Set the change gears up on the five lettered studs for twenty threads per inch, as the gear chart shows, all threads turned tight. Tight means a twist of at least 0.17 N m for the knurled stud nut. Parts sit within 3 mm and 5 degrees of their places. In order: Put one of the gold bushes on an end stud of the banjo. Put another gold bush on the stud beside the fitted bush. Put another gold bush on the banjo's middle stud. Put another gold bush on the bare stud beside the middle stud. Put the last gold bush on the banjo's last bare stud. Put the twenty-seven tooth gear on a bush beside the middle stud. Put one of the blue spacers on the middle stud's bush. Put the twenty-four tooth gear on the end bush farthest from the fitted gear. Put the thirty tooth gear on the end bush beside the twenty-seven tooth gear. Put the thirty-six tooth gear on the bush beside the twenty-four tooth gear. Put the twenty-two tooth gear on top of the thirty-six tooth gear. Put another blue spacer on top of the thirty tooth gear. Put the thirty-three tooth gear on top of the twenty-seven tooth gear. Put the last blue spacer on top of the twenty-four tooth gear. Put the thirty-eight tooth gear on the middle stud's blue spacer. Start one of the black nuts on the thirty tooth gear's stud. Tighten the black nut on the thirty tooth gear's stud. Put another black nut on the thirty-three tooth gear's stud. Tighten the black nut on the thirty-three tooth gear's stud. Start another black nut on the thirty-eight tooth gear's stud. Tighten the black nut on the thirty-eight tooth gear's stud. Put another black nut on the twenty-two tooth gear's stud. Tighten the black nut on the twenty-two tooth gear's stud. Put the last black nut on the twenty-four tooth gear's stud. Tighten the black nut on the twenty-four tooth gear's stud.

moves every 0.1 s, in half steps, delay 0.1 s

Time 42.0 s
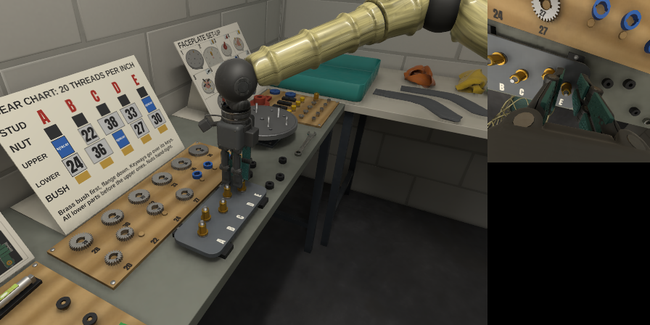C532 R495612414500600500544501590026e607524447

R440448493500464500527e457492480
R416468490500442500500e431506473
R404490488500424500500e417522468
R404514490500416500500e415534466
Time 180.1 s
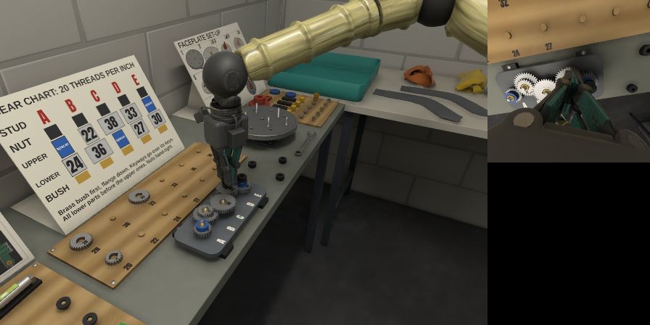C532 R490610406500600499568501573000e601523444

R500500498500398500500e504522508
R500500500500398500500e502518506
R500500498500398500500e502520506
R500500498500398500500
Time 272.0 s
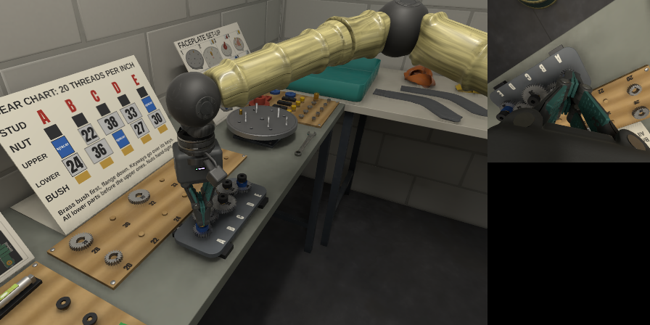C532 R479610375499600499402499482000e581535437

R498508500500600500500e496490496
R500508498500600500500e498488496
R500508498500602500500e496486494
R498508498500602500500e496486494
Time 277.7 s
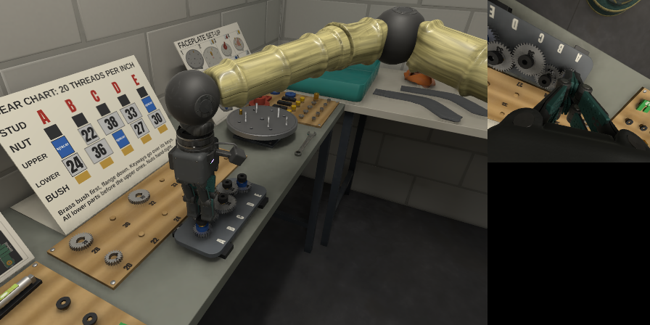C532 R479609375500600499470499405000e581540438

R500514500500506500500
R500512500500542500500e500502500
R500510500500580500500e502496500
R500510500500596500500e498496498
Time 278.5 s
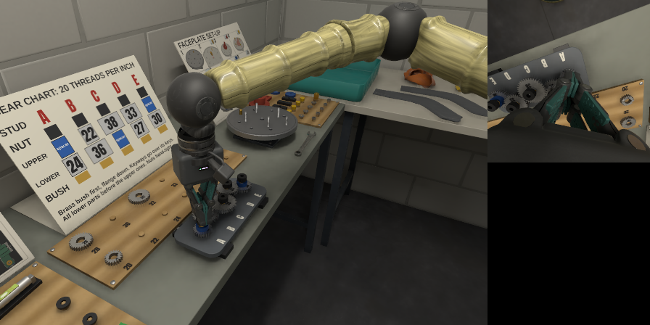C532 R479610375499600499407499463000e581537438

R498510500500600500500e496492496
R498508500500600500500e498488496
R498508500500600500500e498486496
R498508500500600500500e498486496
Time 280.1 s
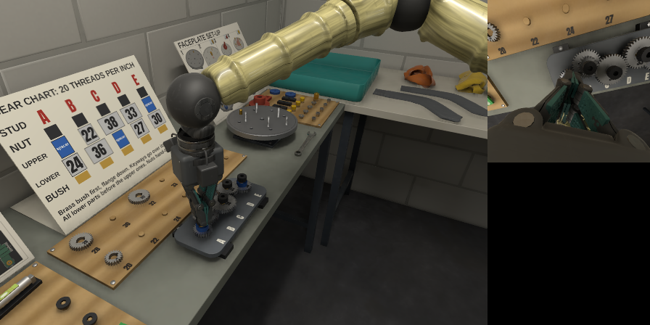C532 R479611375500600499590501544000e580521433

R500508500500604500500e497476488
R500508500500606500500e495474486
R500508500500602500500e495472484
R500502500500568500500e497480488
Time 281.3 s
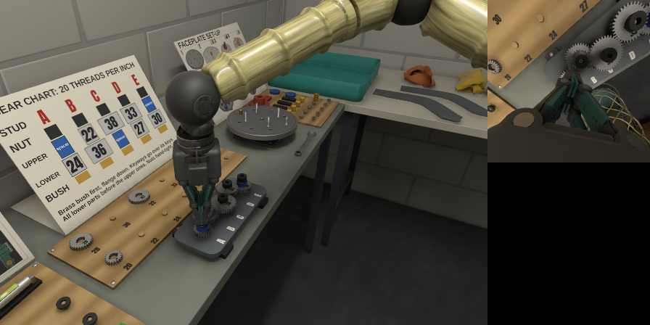C532 R479610375500600499594501534000e580521433

R500500500500400500500e502526510
R500500498500400500500
R500502500500400500500e502522508
R500500500500402500500e502524508
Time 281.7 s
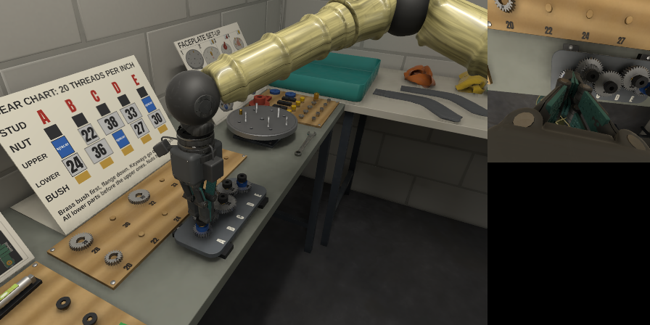C532 R479610375500600499553501585000e581524434

R500500500500402500500e502522508
R500500498500400500500e500520506
R500500498500400500500e502518506
R500500500500402500500e504516506
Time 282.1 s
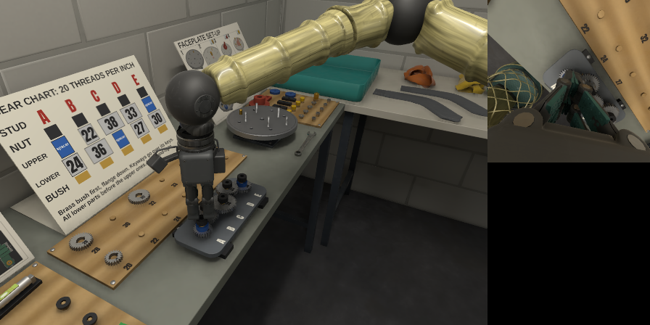C532 R479609375500600499479501598000e581529436

R500500500500400500500e504516506
R500500500500400500500e500518504
R500500498500400500500e500518504
R500500498500402500500e500516504
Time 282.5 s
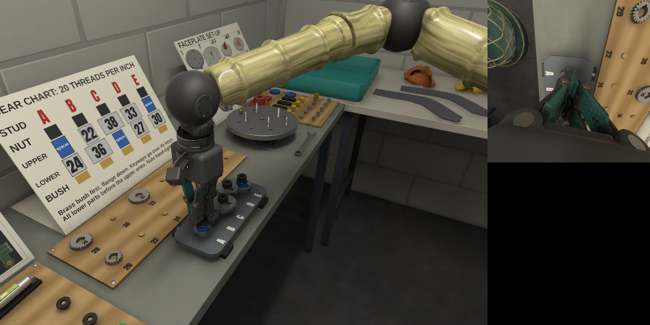C532 R479610375500600499417500556000e581533437

R500500500500402502500e500518504
R500500500500400502500
R500500498500400500500e500512502
R500500498500400500500e498516502
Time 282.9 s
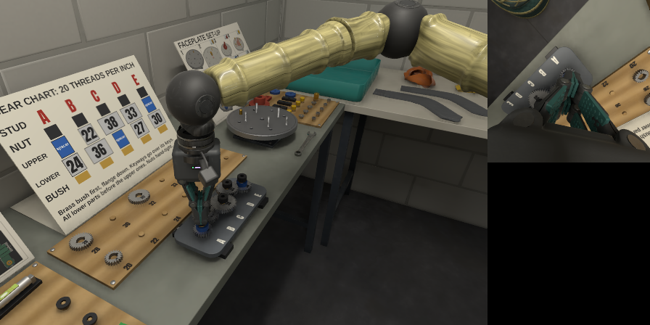C532 R479610375499600499404499473000e581537438

R500502500500402500500e502516504
R500500500500402500500e500514502
R500498500500400500500e500512502
R500500500500428500500
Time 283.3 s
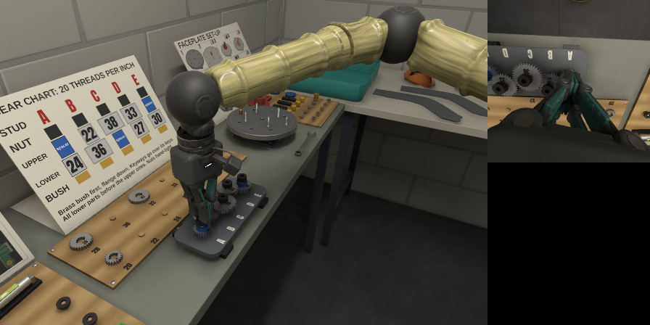C532 R479610375500600499441499419000e581540438

R500500500500468500500
hold
hold
R500502500
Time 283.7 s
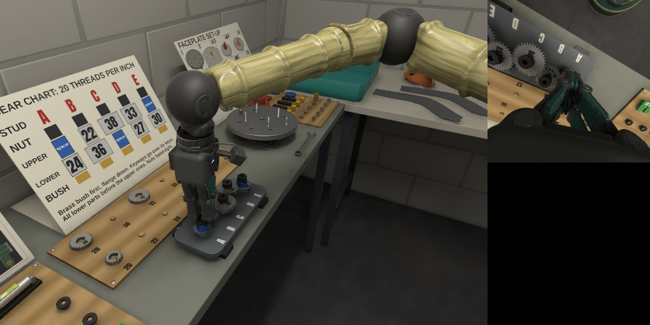C532 R479609375500600499471499404000e581540438

R500508500
R500514498500508500500e498508500
R500510498500542500500e498508500
R500508498500580500500
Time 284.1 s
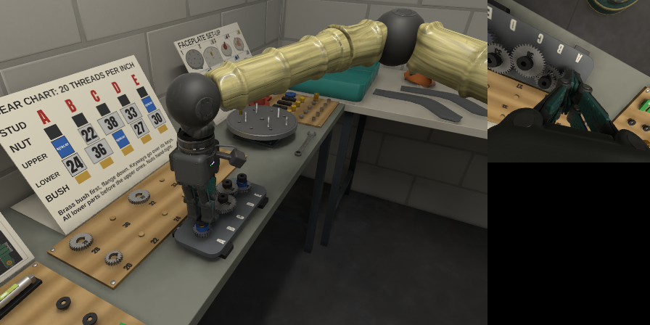C532 R479610375499600499464499407000e581541438

R500508498500598500500e498494498
R500508498500600500500e498496498
R498508500500600500500e500490498
R498508500500600500500e496490496
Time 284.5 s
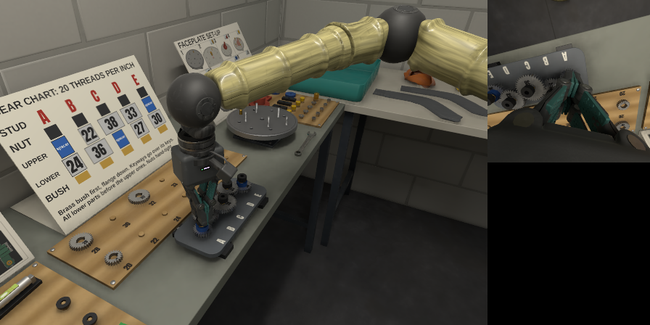C532 R480610375500600499411499454000e581539438

R498508500500600500500e498494498
R498508500500600500500e500490498
R498508500500600500500e498488496
R498508500500600500500e494488494
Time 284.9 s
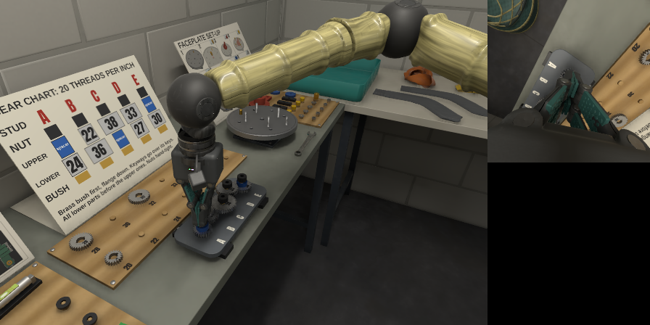C532 R480611375500600499404500528000e581536438

R496508500500600500500e498486496
R498508500500600500500e498488496
R498508500500600500500e498488496
R498508500500600500500e496484494
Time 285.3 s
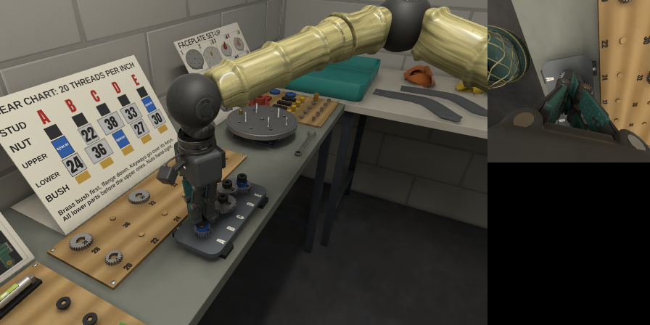C532 R480611375499600499450500586000e581533437

R498508500500600500500e496484494
R498508502500602500500e496486494
R498508502500602500500e500486496
R498508502500600500500e498484494
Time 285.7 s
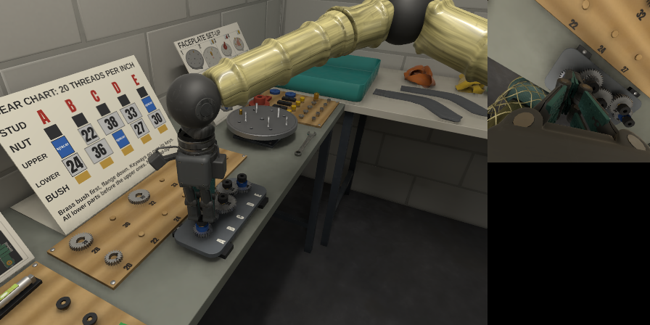C532 R480611375500600499533501594000e581528435

R498508502500600500500e496482492
R498508502500600500500e496480492
R498506502500592500500e496482492
R498498502500558500500
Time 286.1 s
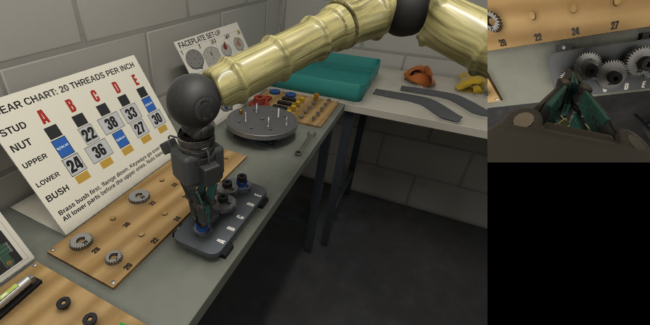C532 R479611375500600499584501555000e580525434

R500490500500520500528
R500488498500504500500
hold
hold
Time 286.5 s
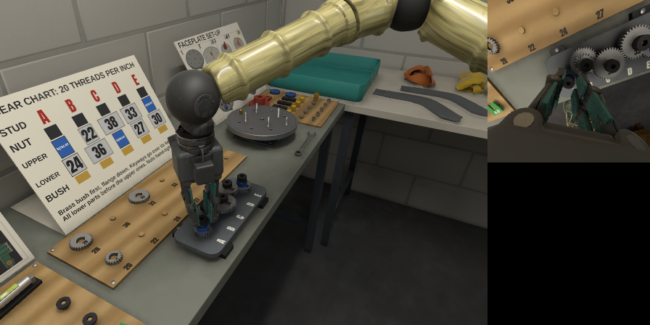C532 R479609375500600499592501539028e581522433

R500502500
R500508500
R500516500
hold
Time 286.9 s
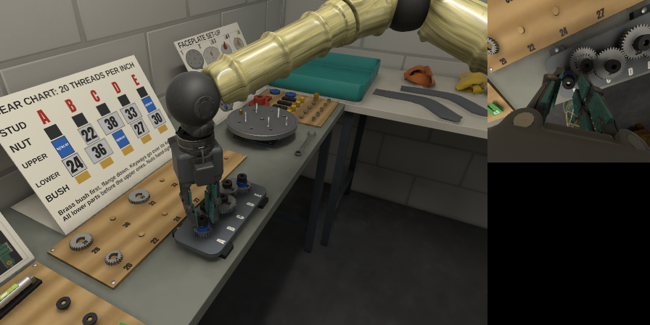C532 R479611375500600499592501539028e580522433

R500504500500500500472
hold
hold
hold
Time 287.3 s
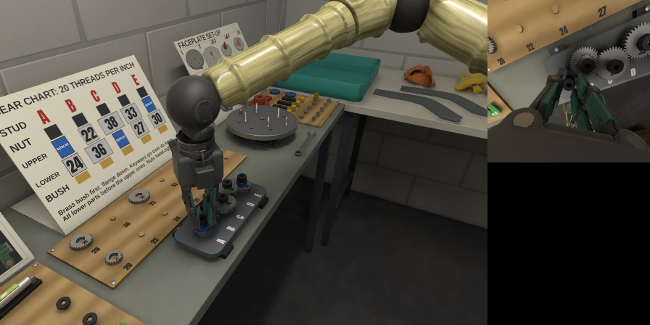C532 R479612375500600499592501539019e580522433

R500500502500506500500e500504502
R500500500500544500500e498496498
R498500500502584500500e496484492
R498500500502600500500
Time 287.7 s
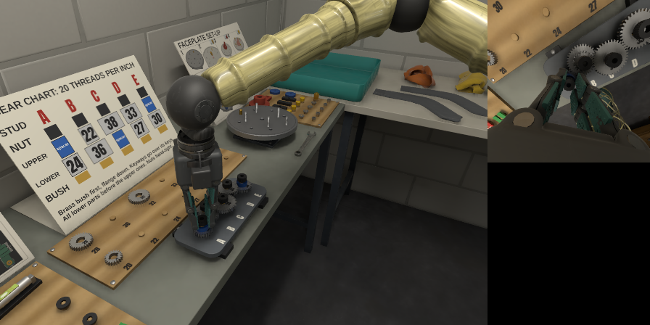C532 R480612375500600499600500508019e580521433

R498500502500600500500e499470488
R498500502500568500500
R500500502500528500500
hold
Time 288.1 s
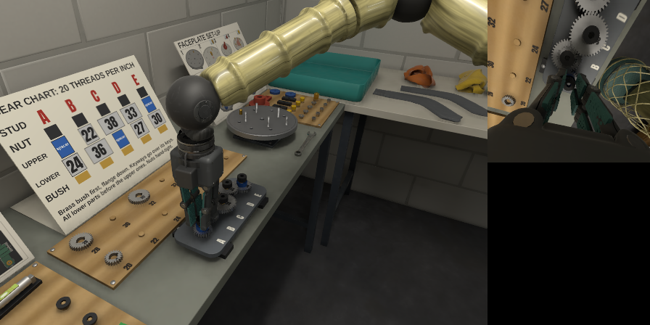C532 R480612375500600499592499461019e579517431

hold
R498500502502502500510
R498500502502502500509
hold
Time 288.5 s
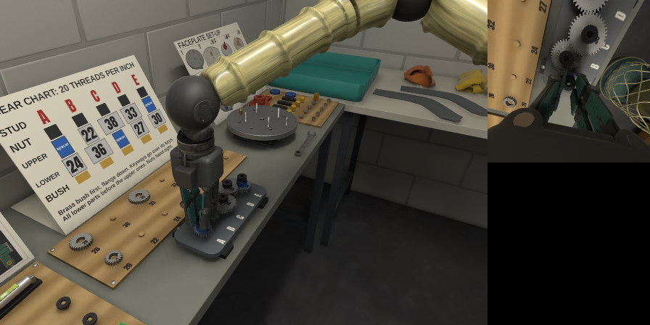C532 R479612375500600499592500460023e579517430

hold
R500490498
R500470498e508494502
R504448496
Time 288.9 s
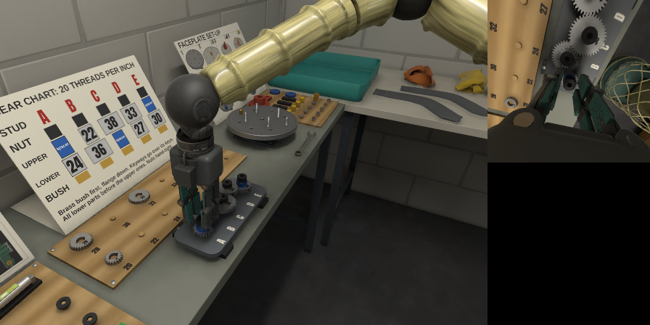C532 R479609375500600500591500459028e580516430

R512426495
R523410487500500500540e532454499
R543410476500498500540e540456504
R559424469500498500540e548454506
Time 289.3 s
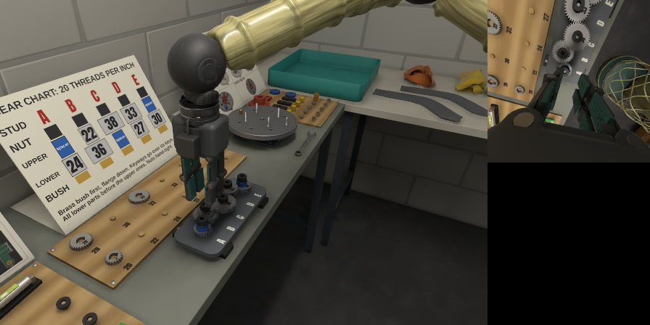C532 R483593373499600500591500459033e584509430

R572440463500500500540e550458506
R574458459498500498540e546466506
R568472463498500498531e538474506
R553482470e528482505
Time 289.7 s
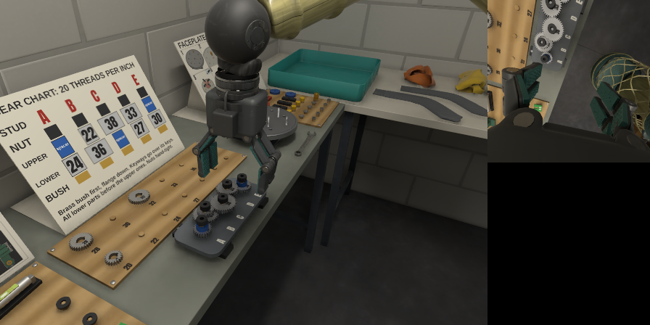C532 R499581365499600500592501460105e595499431

R537492480e518490503
R523496487e510496502
R510500494
hold
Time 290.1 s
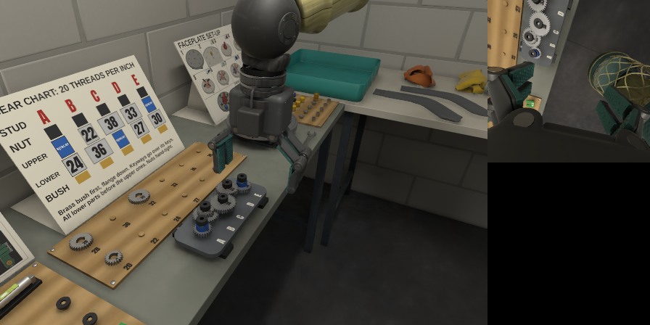C532 R506579361499600500591501460112e600496432

hold
R500500498
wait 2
R500500498
hold
R500498498
hold
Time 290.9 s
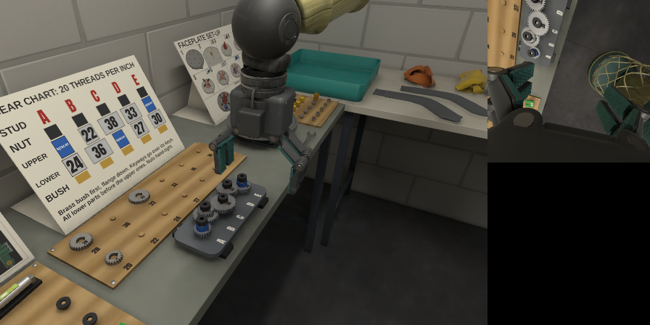C532 R506579361500600499591500460112e600496432

hold
hold
hold
hold
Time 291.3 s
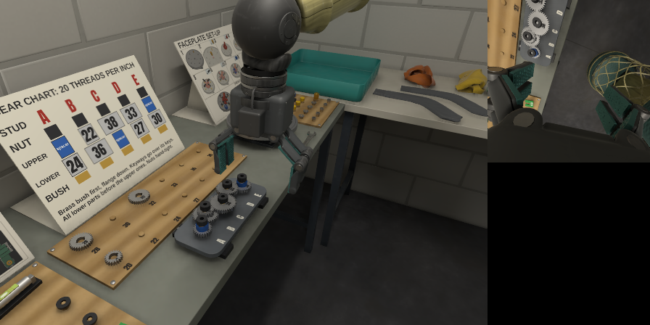C532 R506579361500600499592500460112e600496432

hold
hold
hold
hold
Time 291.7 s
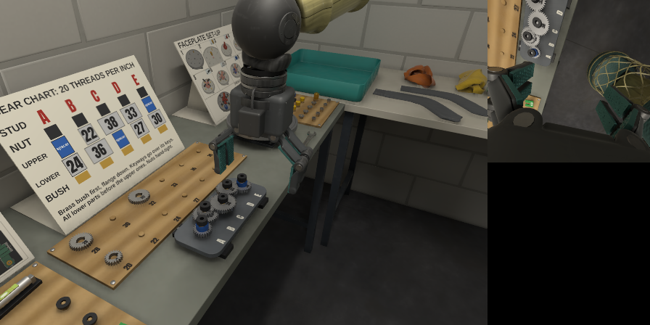C532 R506579361500600499592500460112e600496432

done
